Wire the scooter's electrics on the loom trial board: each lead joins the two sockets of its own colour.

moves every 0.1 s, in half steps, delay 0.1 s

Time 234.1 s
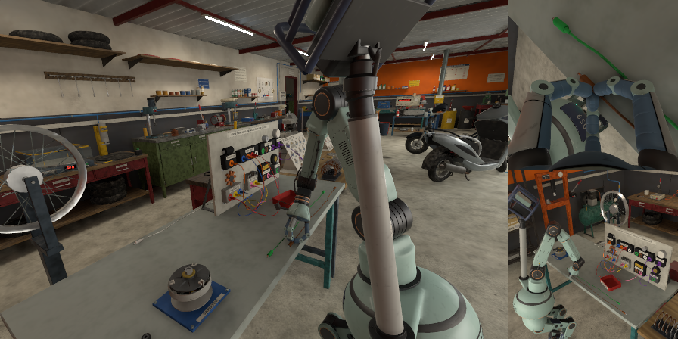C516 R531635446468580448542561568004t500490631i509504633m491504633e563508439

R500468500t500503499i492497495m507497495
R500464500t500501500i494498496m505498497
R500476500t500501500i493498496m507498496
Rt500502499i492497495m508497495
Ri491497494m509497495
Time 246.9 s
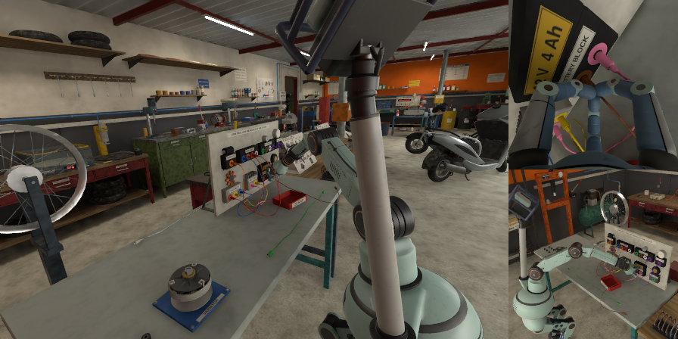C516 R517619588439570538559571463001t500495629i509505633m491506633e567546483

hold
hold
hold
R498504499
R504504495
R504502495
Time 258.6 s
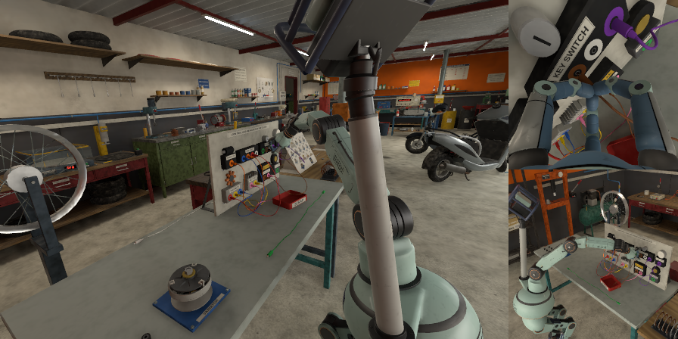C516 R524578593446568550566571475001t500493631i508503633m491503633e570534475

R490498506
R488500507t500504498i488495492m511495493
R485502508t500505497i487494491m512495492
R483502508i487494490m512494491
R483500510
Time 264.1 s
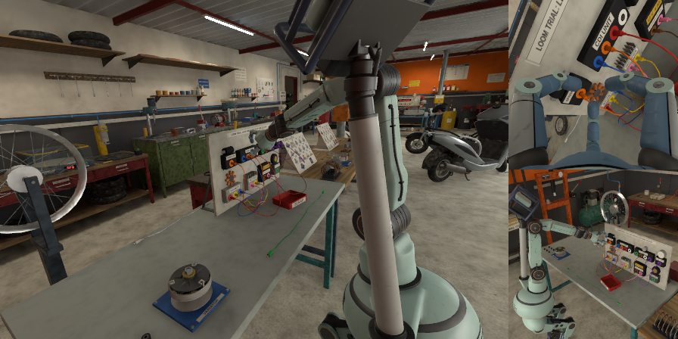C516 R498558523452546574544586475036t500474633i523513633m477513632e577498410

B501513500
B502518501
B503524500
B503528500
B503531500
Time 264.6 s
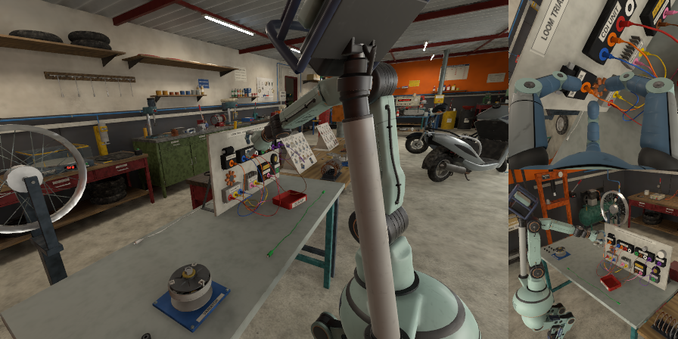C516 R491558516452546574544586475036t500474633i523513633m477513632e569498403

B504533500
B504534500
B504535500
B504535500
B504535500
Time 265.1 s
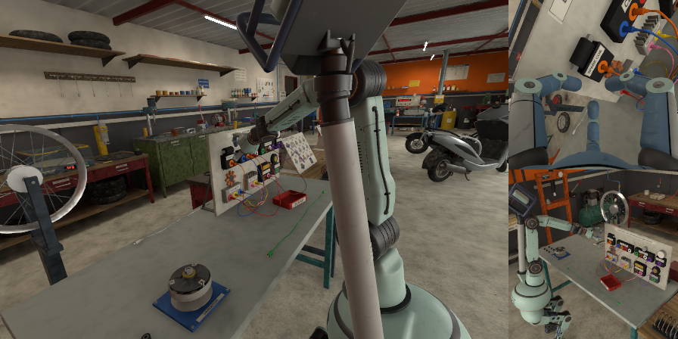C516 R477558503452546574544586475036t500474633i523513633m477513632e555498390

B503533500
B503530500
B503527500
B503523500
B502518499
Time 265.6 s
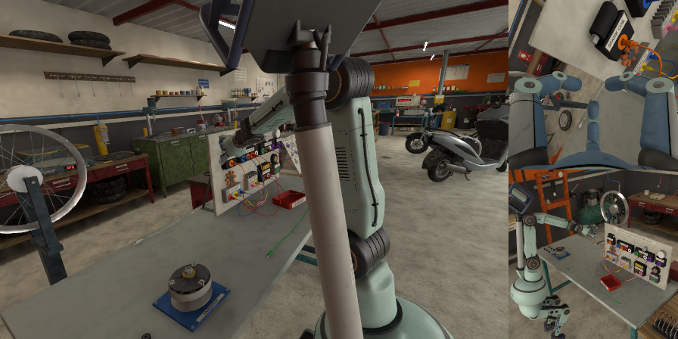C516 R465558491452546574544586475036t500474633i523513633m477513632e543498378

B501513499
B501507500
hold
hold
hold
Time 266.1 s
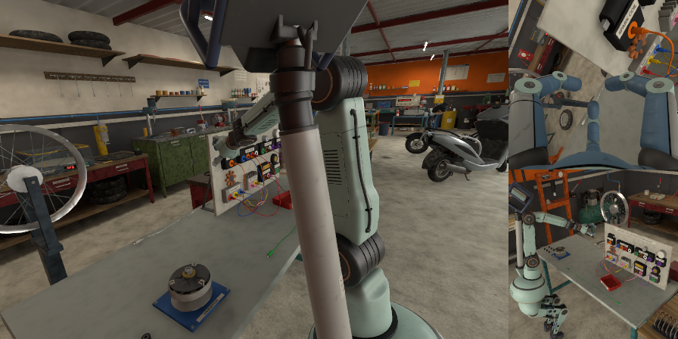C516 R461558488452546574544586475036t500474633i523513633m477513632e540498376

hold
hold
hold
R481512493497500497500
R462528481493500496500
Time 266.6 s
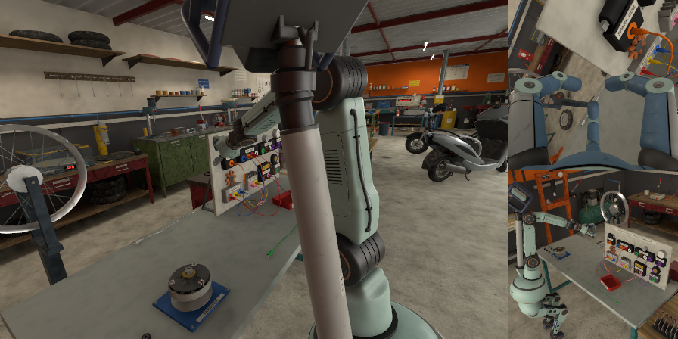C516 R460559488452547574545586474036t500474633i523513633m477513632e540498377

R445540475489500493500
R434550470488500491500
R424556467486500490500
R420556466485500488500
R421556464483500487500
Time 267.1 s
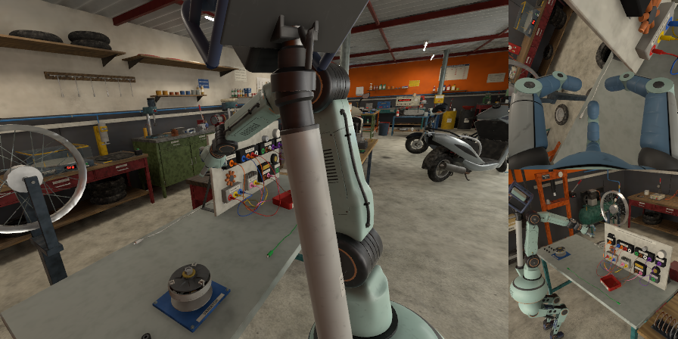C516 R444571480457558569551579466036t500474633i523513633m477513632e531501385

R419558461481500485500
R421558464481498485500
R422558466481498486500
R422558468481500486500
R422556466479500486500
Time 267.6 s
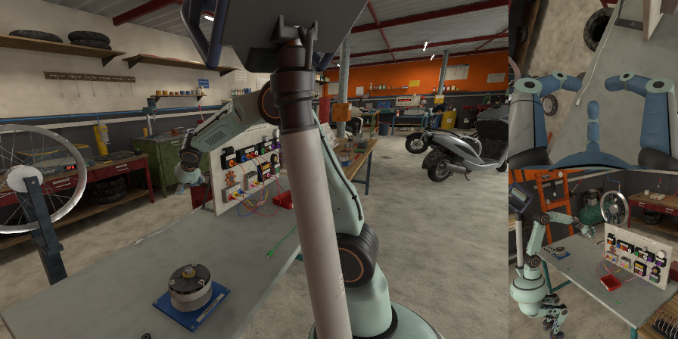C516 R420589469468576556562562452036t500474633i523513633m477513632e512509394

R422558466478498488500
R422558468478496490500
R424558469478496490500
R422562468475496491500
R423562471477494494500
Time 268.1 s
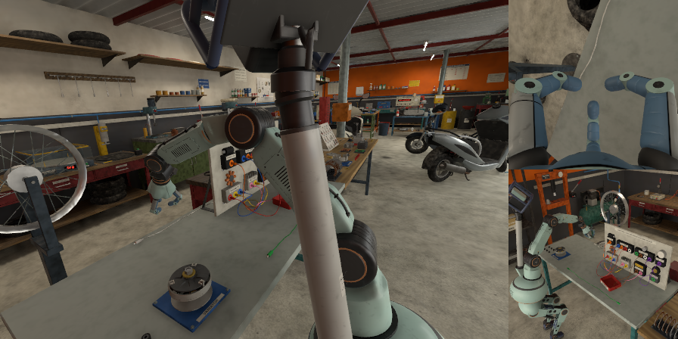C516 R401604460476588540569545443036t500474633i523513633m477513632e491526401

R424564475476492496500
R429562479479492501500
R436560485483492502500
R452552495489494501500
R467542506495498503500
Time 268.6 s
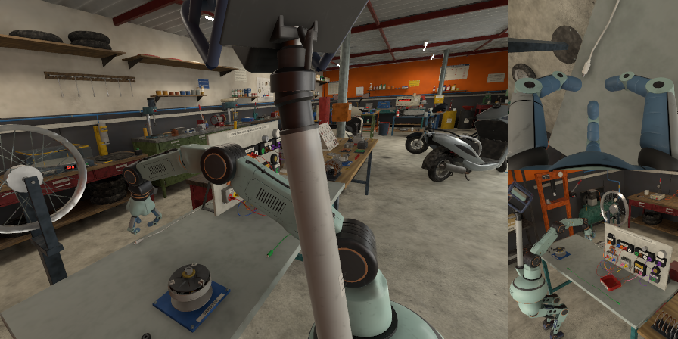C516 R382621453477595520574531441036t500474633i523513633m477513632e475551406

R486522506
hold
hold
hold
hold
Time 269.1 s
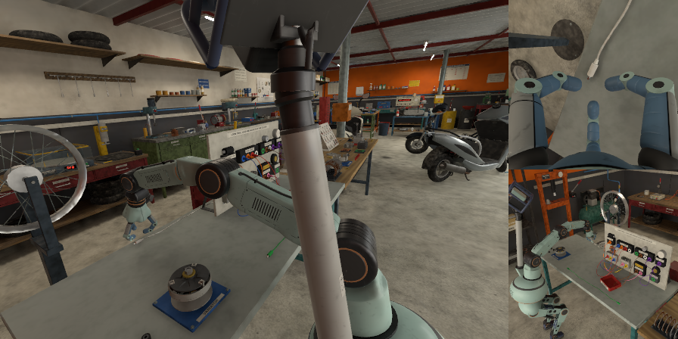C516 R380626454476595519574531441036t500474633i523513633m477513632e474554406

R494516507
R490534514
R489542518
R491540518500498500500
R495532511
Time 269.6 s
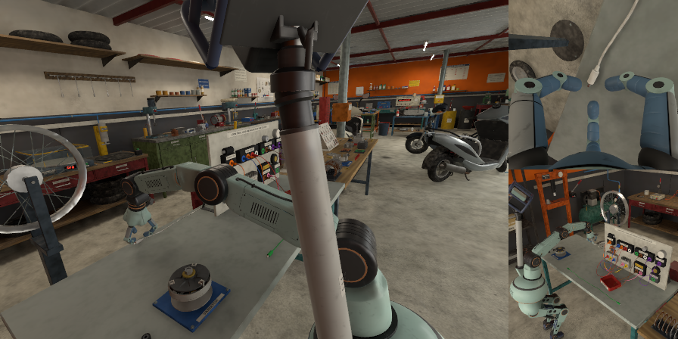C516 R378633457476595519574531441036t500474633i523513633m477513632e471564409

R497524503500500500500
R498518499
R500512500
R500506500
hold
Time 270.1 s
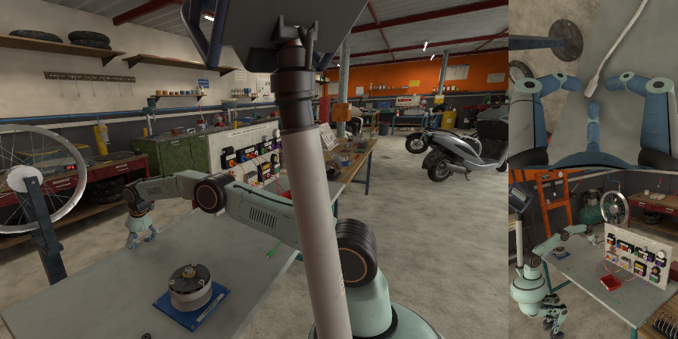C516 R377638458476595519575531441036t500474633i523513633m477513632e470566409

hold
Rt500506500i495498500m504498500
R500502500
Rt500505500i495497500m504498501
R500504500t500503500i495497500m504497500
Rt500503500i496497500m504497500
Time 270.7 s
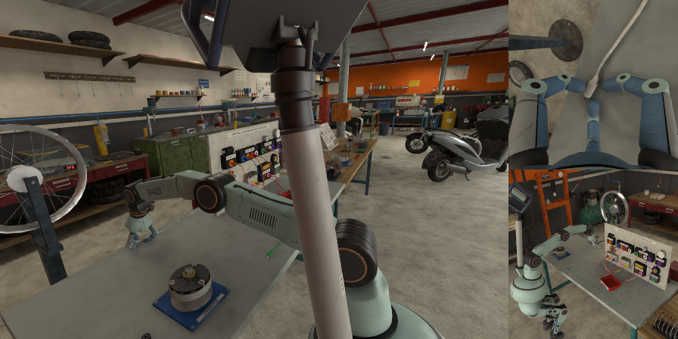C516 R377638458476595519575531441026t500480633i518510633m481511633e470566409

R500504500t500503500i495497500m504497500
Rt500504500i496498500m504498500
Rt500504499i496498500m504498500
Rt500500499i496498500m500501500
Rt500501499i498499499m502499499
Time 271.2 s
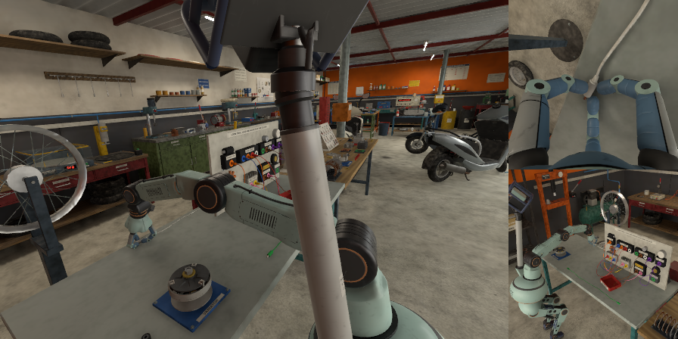C516 R377639457476595519575531441015t500484633i512507633m486508633e470566409

Rt500504498i496497497m505497497
Rt500506496i495496495m508496495
R501498496i496496496m506496496
R501494488
R501490480500498500500t500505497m502497498
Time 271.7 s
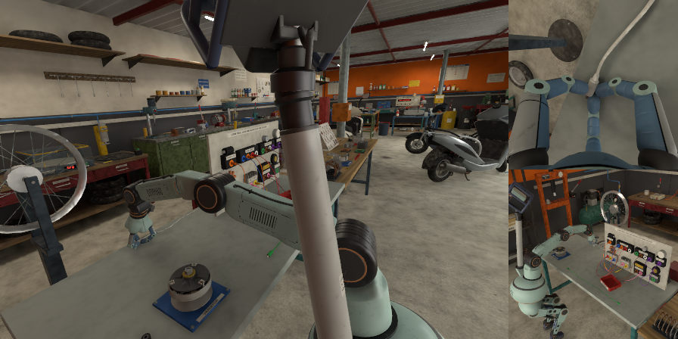C516 R377639457476595519575531441011t500484632i509507631m489507630e471564408

R501490473500496500500i498494497m501498499
R503488468500496500500t500504498i499495498m499499501
R503488468500496500500
R501492482i499494498
R500498494
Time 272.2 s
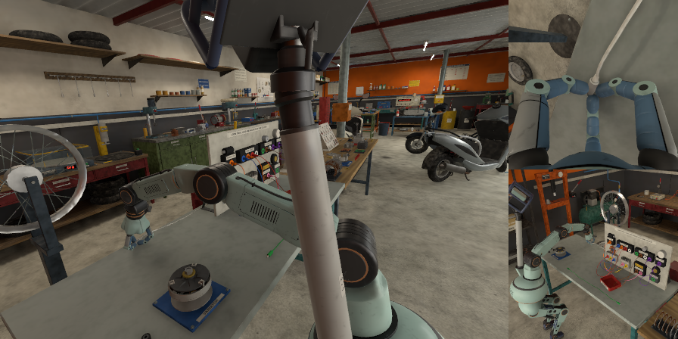C516 R378636449475595518576531443010t500484632i509507632m489505631e472557405

hold
hold
R501500490t500503498i500496498m498502501
R501498480500498500500m500501499
R501496467500496500500i500496498
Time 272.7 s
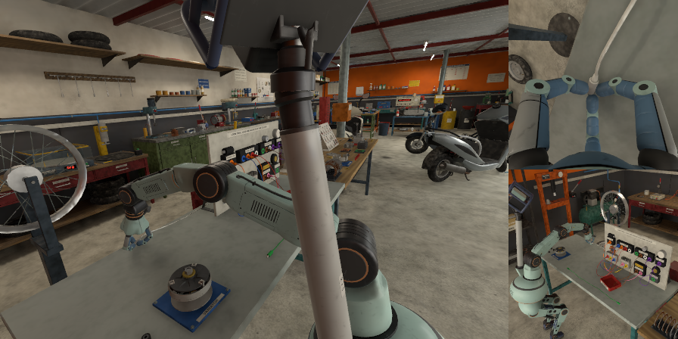C516 R378636448475595518577531444011t500484632i510507632m488506631e472555404

R501496457500494500500t500502499
R504496447500494500500
R506498439500494500500
R505498435500492500500
R506500433500492500500
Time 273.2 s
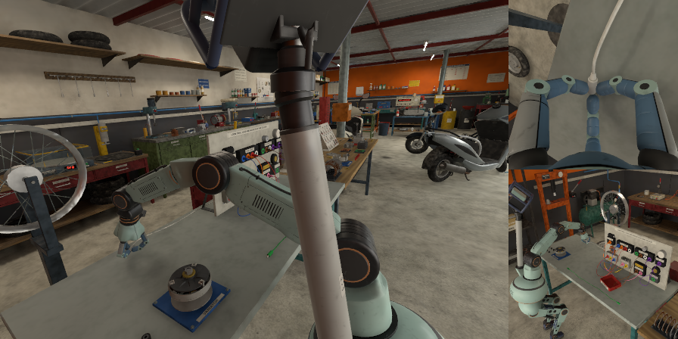C516 R379635434474595517580531448012t500484632i511506632m489506630e474546398

R506500433500492500500
R508500432498492499500
R508500432499492498500
R508500432501492498500
R510500434500492500500
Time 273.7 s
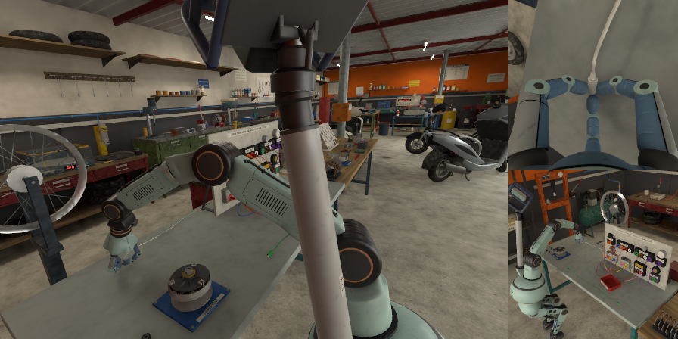C516 R381635415473595515584531454012t500484632i511506632m489506630e476539390

R512500433498490499500
R510500432498490499500
R511500430500492500500
R512500433500492500500
R514500433500492500500
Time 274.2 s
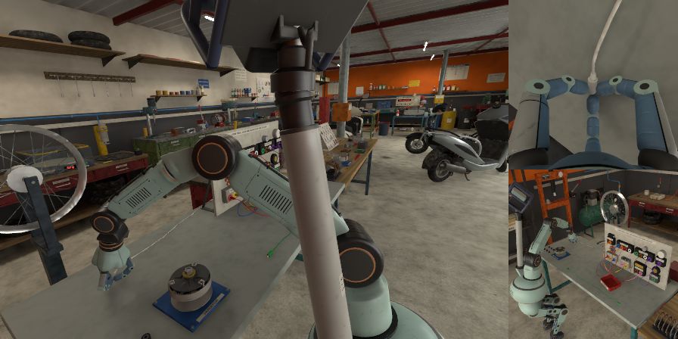C516 R384635396472595513587531462012t500484632i511506632m489506630e479533383

R512500433498492499500
R512500433498492499500
R514500433500492500500
R515500436500492500500
R516500434498492499500
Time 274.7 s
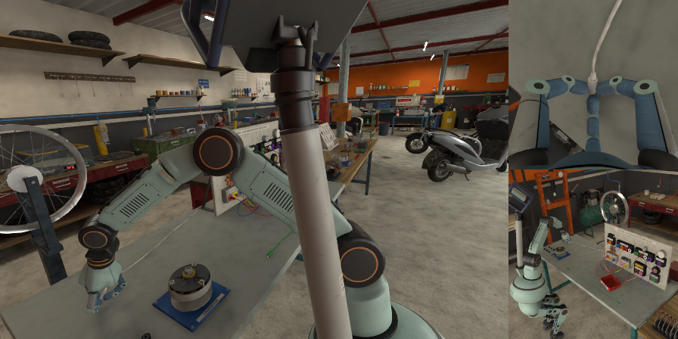C516 R388635378471595510590531468012t500484632i511506632m489506630e481529376

R514500433498492499500
R516500434500492500500
R518502432500492500500
R516500434500492500500
R515500436500492500500
